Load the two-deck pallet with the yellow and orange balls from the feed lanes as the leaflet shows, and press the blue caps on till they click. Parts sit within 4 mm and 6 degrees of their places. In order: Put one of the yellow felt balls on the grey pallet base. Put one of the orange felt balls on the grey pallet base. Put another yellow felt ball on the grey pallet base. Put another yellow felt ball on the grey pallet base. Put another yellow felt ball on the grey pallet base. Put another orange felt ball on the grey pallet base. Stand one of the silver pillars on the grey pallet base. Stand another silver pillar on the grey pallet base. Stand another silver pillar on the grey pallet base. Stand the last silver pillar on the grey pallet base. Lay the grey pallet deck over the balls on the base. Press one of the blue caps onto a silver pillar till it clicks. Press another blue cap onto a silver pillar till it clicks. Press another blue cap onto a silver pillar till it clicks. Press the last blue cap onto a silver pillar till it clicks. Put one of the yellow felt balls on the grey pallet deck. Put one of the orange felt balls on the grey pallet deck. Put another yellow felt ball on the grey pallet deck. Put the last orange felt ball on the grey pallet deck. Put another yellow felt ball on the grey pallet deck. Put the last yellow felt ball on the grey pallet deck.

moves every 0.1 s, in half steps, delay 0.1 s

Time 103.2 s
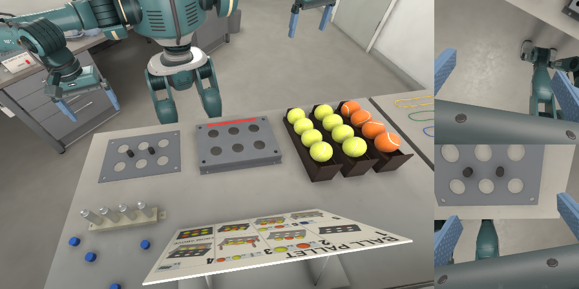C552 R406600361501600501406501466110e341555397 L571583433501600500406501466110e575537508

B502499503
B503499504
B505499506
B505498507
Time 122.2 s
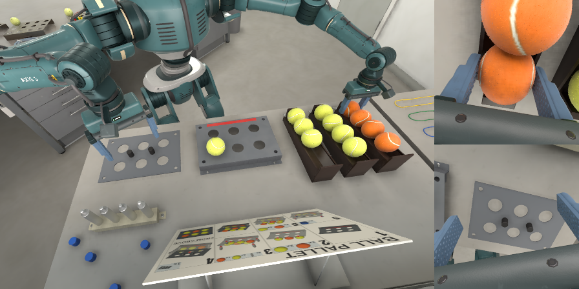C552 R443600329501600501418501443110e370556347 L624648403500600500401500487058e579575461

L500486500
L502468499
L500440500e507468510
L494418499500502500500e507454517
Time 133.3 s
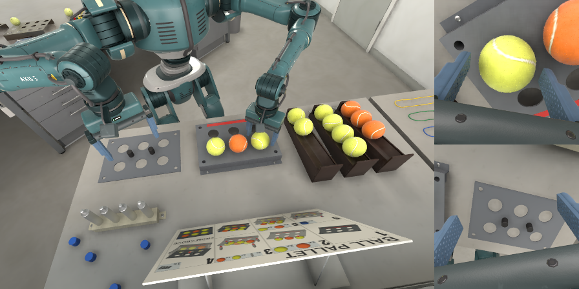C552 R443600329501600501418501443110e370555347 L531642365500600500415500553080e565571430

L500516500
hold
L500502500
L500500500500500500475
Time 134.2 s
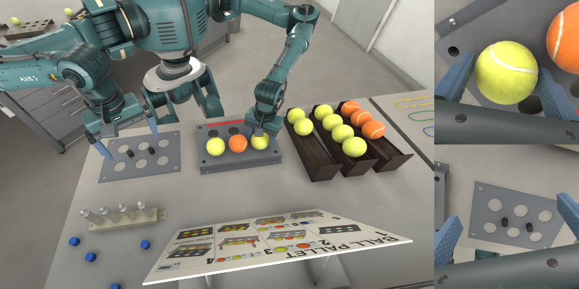C552 R443600329501600501418501443110e370555347 L531645365500600500415500553066e564573430

hold
hold
hold
L500496500
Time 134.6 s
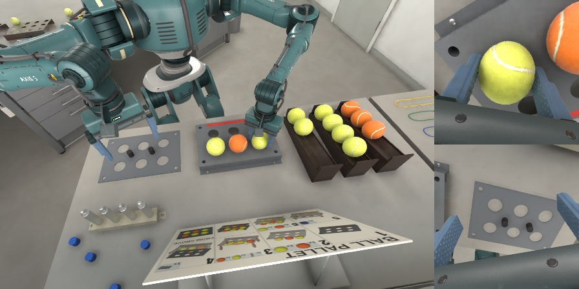C552 R443600329501600501418501443110e370555347 L531645365500600500415500553057e564573430

L500490500
L500488500
L500490500
L500496500
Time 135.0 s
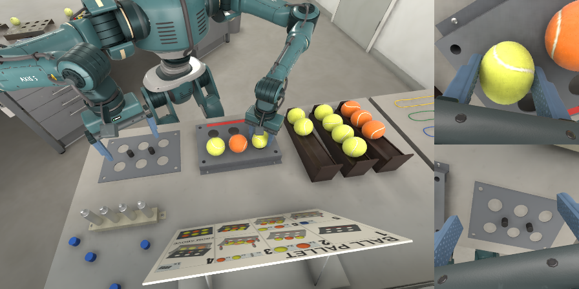C552 R443600329501600501418501443110e370555347 L531644365500600500415500553056e564573430

L500504500
L500510500
L500512500
hold
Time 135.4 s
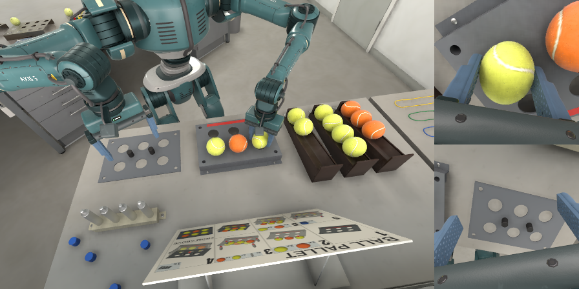C552 R443600329501600501418501443110e370555347 L531645365500600500415500553056e564573430

L500502500
hold
hold
L500500500498500501517
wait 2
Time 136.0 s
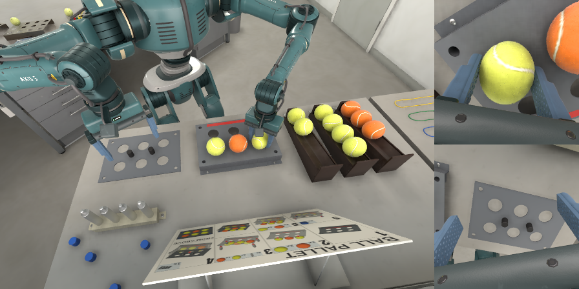C552 R443600329501600501418501443110e370555347 L531645365500600500415500553060e564574430

hold
L500496500
L500482500
L501466502
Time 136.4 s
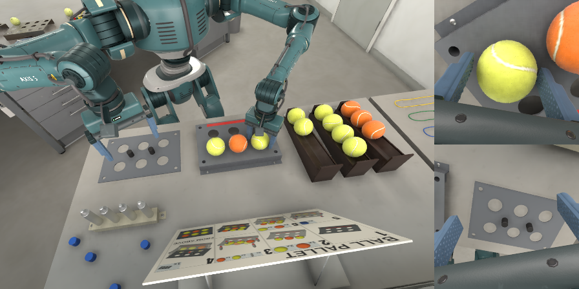C552 R443600329501600501418501443110e370555347 L531645365500600500415500553073e564573430

L506450505502496499500e508468504
L519442514502490499507e516462516
L538452530500480500500
L555470545500470500500
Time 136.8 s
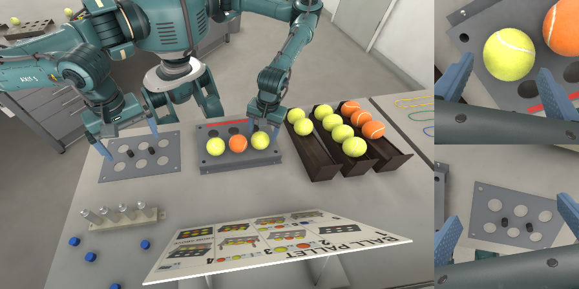C552 R443600329501600501418501443110e370555347 L533635366500600500414500550073e567567432

L566484549500464500500
L570492552500464500500
L569498554500462500500e531492566
L570502556500462500500
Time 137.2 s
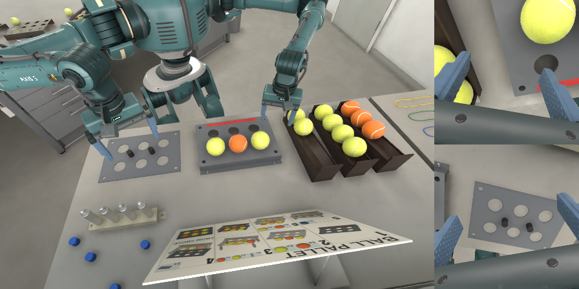C552 R443600329501600501418501443110e370555347 L546630377501600499404501527080e575565446

L570502556501462502500
L568504553501464502500
L562508547502468499500
L549512539502476499500
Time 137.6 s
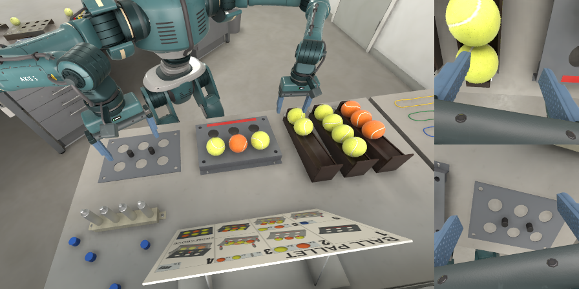C552 R443600329501600501418501443110e370555347 L562631389500600499400500498080e580565461

L533514526500486500500
L519514514
L509508506
hold
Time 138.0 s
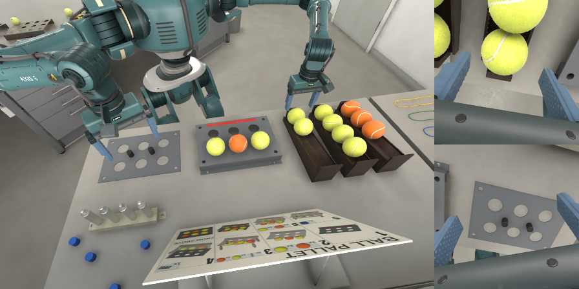C552 R443600329501600501418501443110e370555347 L570634395500600499401500486080e581566469

hold
L499514498
L499530498e499504491
L499548498
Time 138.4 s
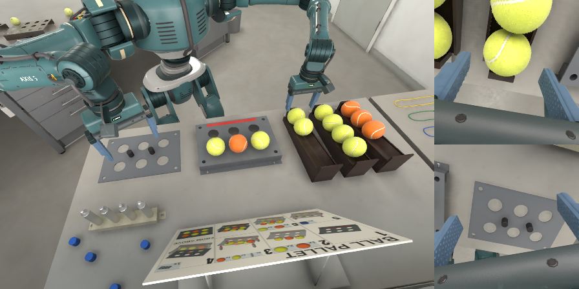C552 R443600329501600501418501443110e370555347 L570635396500600499401500486080e581567469

L499558498502500499500
L500550500
L500530500
L500514500
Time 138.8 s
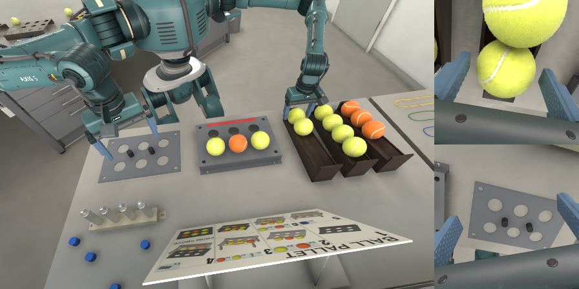C552 R443600329501600501418501443110e370555347 L570646395501600501401501487080e581570466

hold
hold
L500498500500500500475
hold
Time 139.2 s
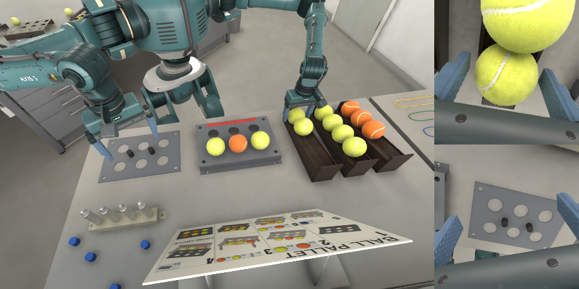C552 R443600329501600501418501443110e370555347 L570648395501600500401501487080e581571466

hold
hold
L500498500
L500486500
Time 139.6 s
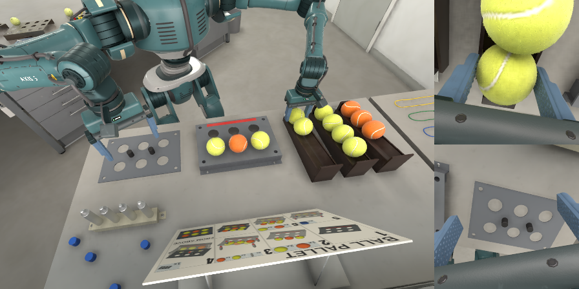C552 R443600329501600501418501443110e370555347 L570648395501600501401501487061e581571466

L500470500
L500454500
L497444499
L483452497
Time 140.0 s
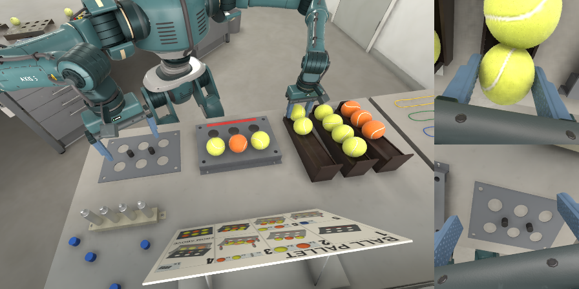C552 R443600329501600501418501443110e370555347 L570642395501600500401501487057e581569467

L464466493
L434482489e496486473
L411490484
L397496481
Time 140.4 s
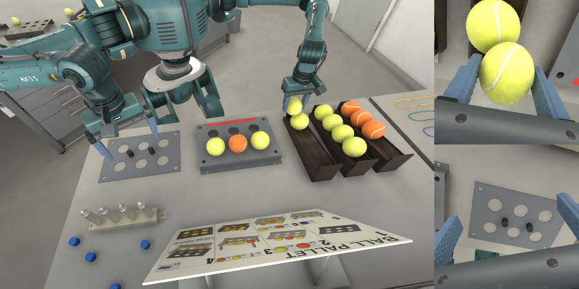C552 R443600329500600501418501443110e370555347 L562634394501600500401501487056e581565465

L394500481
L394502481
L394502481
L393502482e467504428
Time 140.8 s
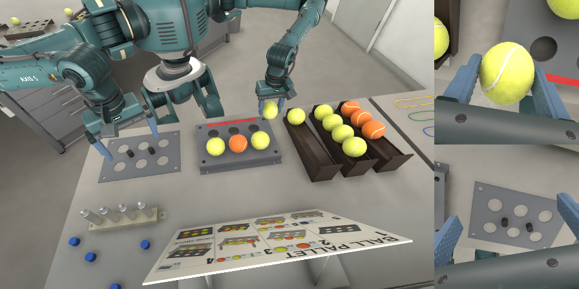C552 R443600329500600501418501443110e370555347 L539633389501600500401501486056e577566452

L394500481e461504425
L394502481e455504424
L395504482
L395504482
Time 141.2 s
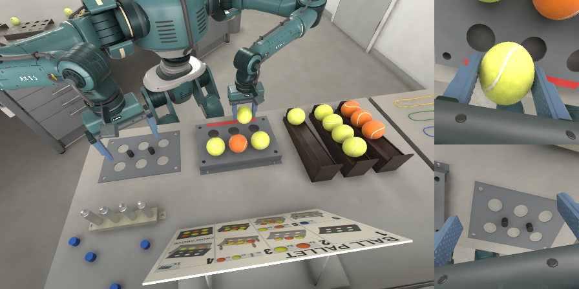C552 R443600329500600501418501443110e370555347 L515634385501600500401501486056e569568435

L400506482
L415512483
L436520488
L462534494
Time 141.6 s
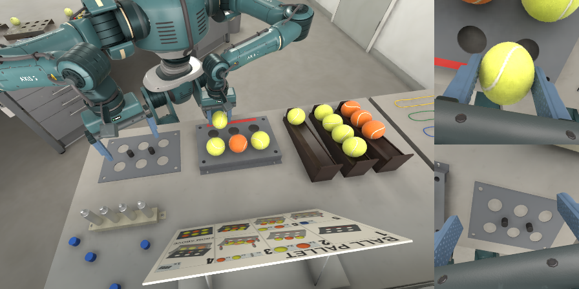C552 R443600329501600501418501443110e370555347 L494636381501600500401501486056e556571420

L488542496e488518494
L498540501
L500528500
L500514500
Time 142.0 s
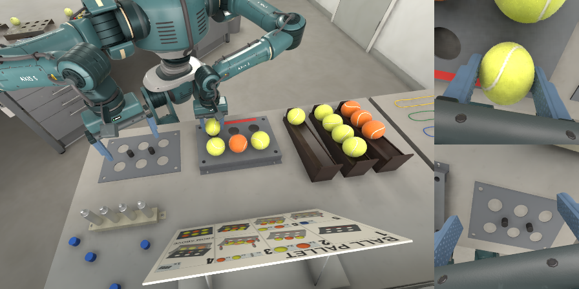C552 R443600329501600501418501443110e370555347 L489644380501600500401501486056e551575418

hold
hold
hold
L500500500500500500517
hold
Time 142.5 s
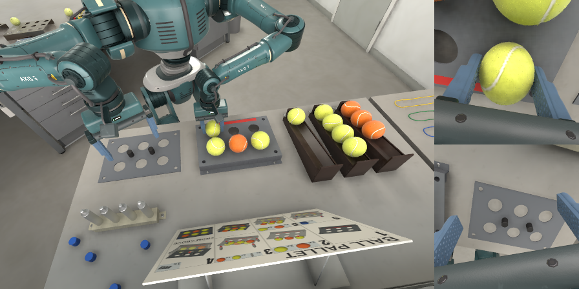C552 R443600329501600501418501443110e370555347 L489646380501600500401501487056e551576418

hold
hold
hold
hold
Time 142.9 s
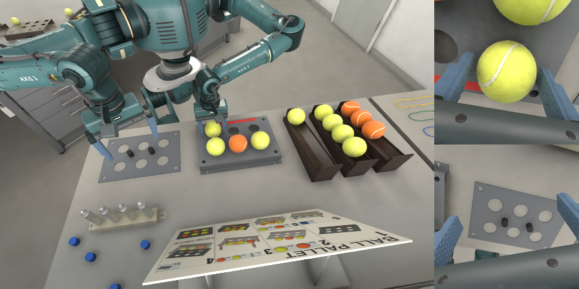C552 R443600329501600501418501443110e370555347 L489646380501600500401501487073e551576418

L500492500
L500478500
L506458501
L511434502
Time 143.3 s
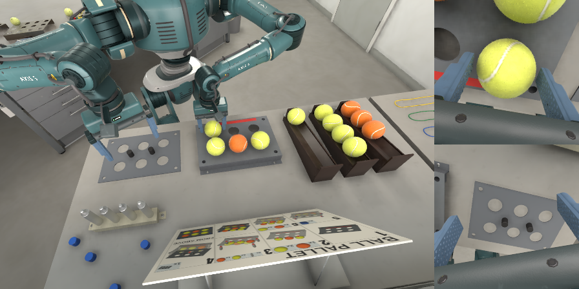C552 R443600329501600501418501443110e370555347 L489642380501600500401501487073e551575418

L533428506500500500507
L567442512
L592462517e564470561
L605480518e563480571
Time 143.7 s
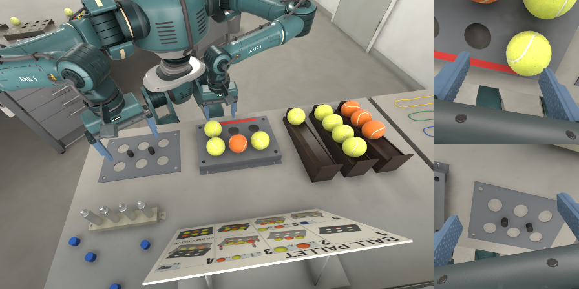C552 R443600329501600501418501443110e370555347 L499629382501600500401501486080e558568423

L607492518e561488577
L608498520e554490579
L607500521
L607500518
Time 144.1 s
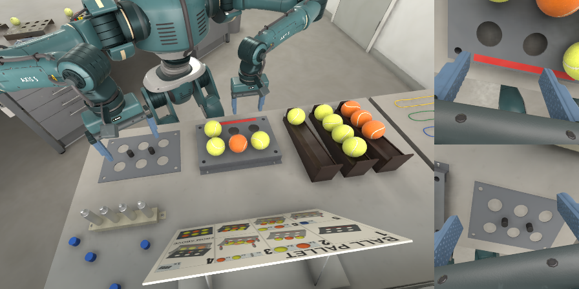C552 R443600329501600501418501443110e370556347 L523627386500600500401500487080e572564440

L607500518
L608500520
L607502521
L608506520e515496560
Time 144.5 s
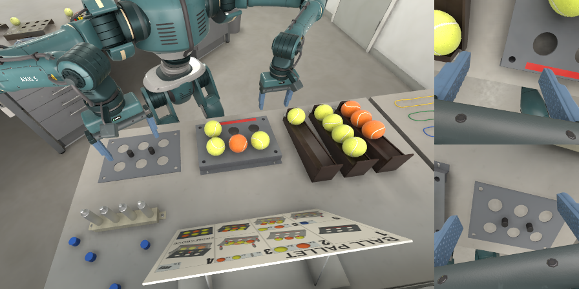C552 R443600329501600501418501443110e370556347 L547627391500600500401500487080e579564456

L599514517e509500545
L582524514e505506533
L560530510e503512522
L532528505e501506509
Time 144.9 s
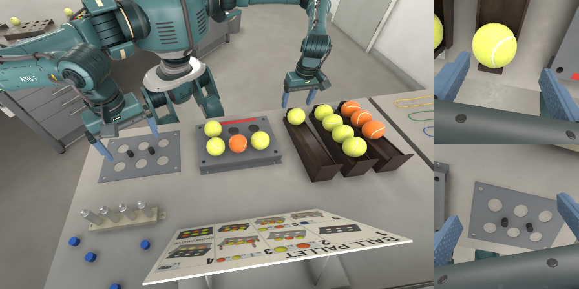C552 R443600329501600501418501443110e370555347 L567630395500600501401500487080e581565467

L511520502e501502504
Le500504500
hold
hold
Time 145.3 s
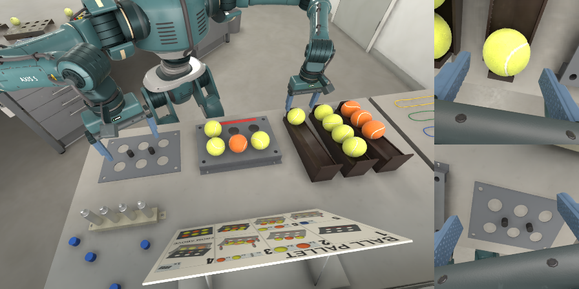C552 R443600329501600501418501443110e370555347 L570634395501600501401501487080e581566468

hold
L500500500
L500502500
L500514500
L500528500
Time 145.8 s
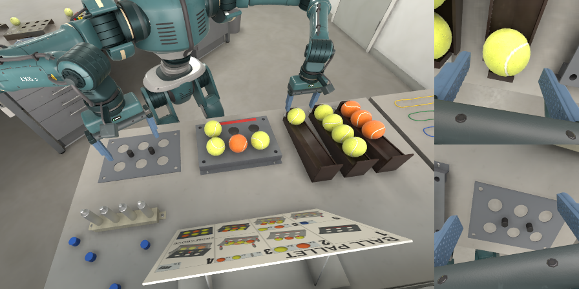C552 R443600329501600501418501443110e370556347 L570634395501600500401501487080e581566468

L500546500498500501500
L500558500
L500550500
L500530500
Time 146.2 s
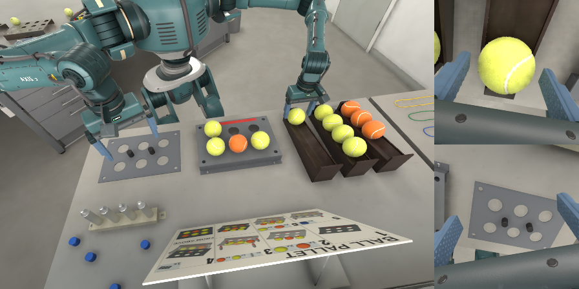C552 R443600329501600501418501443110e370556347 L570645395500600500401500487080e581570467

L500514500
hold
hold
L500500500500498500475
hold
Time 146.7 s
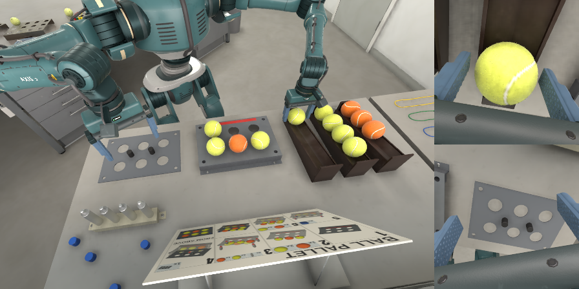C552 R443600329501600501418501443110e370556347 L570648395500600500401500487080e581572467

hold
hold
hold
hold
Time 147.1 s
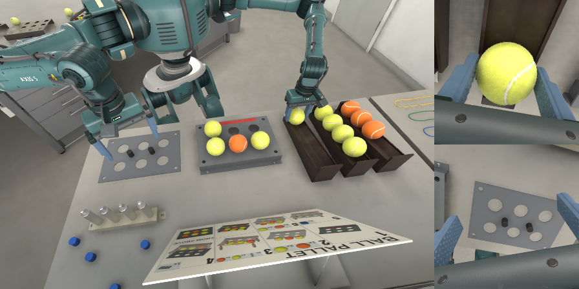C552 R443600329501600501418501443110e370556347 L570648395500600500401500486061e581572467

L500498500
L500488500
L500472500
L501454502
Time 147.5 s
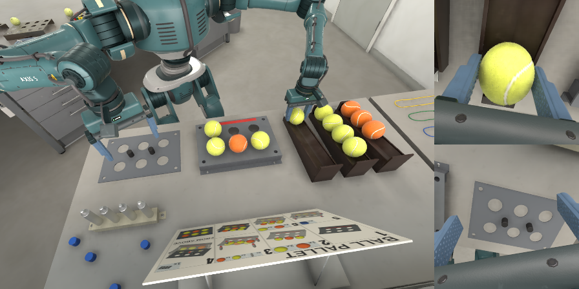C552 R443600329501600501418501443110e370556347 L570647395500600500401500486057e581572467

L498444501e503474508
L486452497500502500500e502472499
L474466494500506500500e500484493
L446480489500516500500e497492478
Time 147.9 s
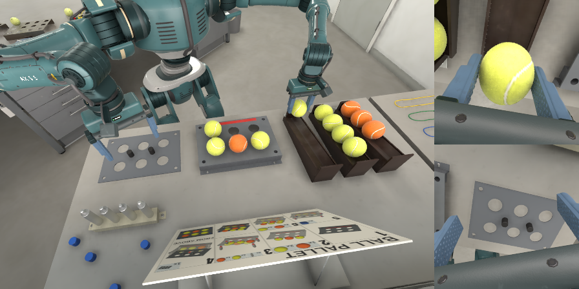C552 R443600329501600501418501443110e370555347 L569636395500600499401500486056e581567468

L421488484500526500500
L407494481500532500500
L403498479500534500500
L403500479500534500500
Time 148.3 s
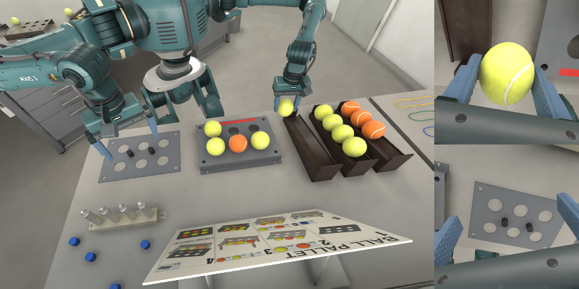C552 R443600329501600501418501443110e370555347 L553633392501600499400501504056e580566461

L402502480500534500500
L403502482500534500500
L404504481500534500500e471498433
L404506481501536502500
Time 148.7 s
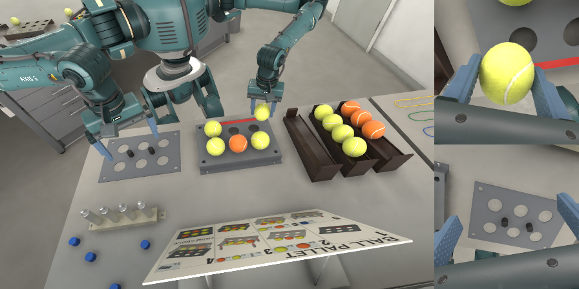C552 R443600329500600501418501443110e370555347 L532633387501600499404501529056e575568447

L410508482501532502500
L424514485500522500500
L443522488498514501500
L471534493
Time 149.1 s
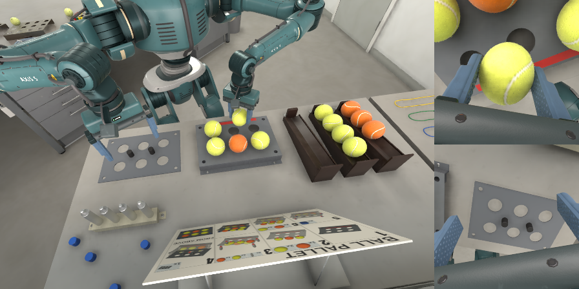C552 R443600329501600501418501443110e370556347 L512636383501600500414501550056e567569433

L492542498500502500500
L498536501
L500526500
L500514500
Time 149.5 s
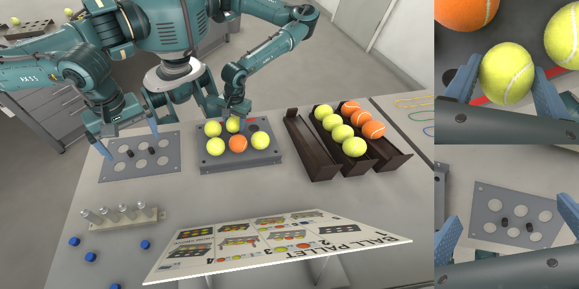C552 R443600329501600501418501443110e370556347 L508643382501600500415501553056e564574430

hold
hold
L500500500500500500517
hold
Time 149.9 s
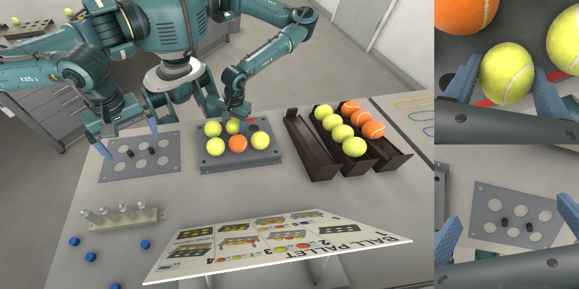C552 R443600329501600501418501443110e370556347 L508645382501600500415501553056e564575430

hold
hold
L500496500
L500486500
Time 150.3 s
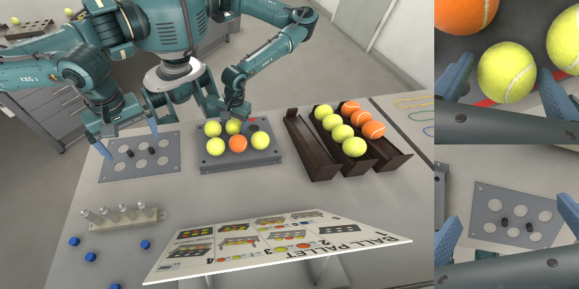C552 R443600329501600501418501443110e370556347 L508645382501600500415501553073e564575430

L503470501
L508446502
L518428505500498500507e514458513
L547434509500492500500e528454534
